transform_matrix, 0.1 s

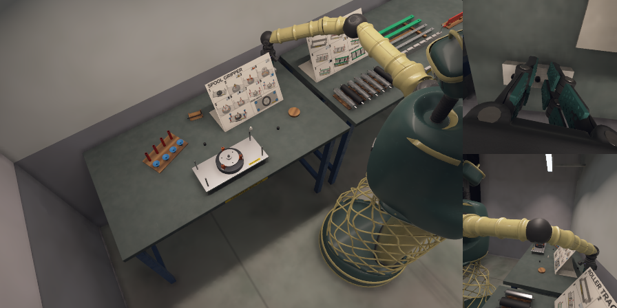R 926 -502 901, 0 0 -100, 64 76 0, 18. Base. Camera 266 916 2289, 34 -44 -83, -88 -47 -11
matrix: -0.765 0.645 -0.001 0.926 0.645 0.764 -0.005 -0.502 -0.003 -0.004 -1.000 0.901; gripper: 0.018
base: 0.000 0.000 0.000

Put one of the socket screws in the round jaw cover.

matrix: -0.765 0.645 0.003 0.926 0.645 0.765 -0.006 -0.502 -0.006 -0.003 -1.000 0.890
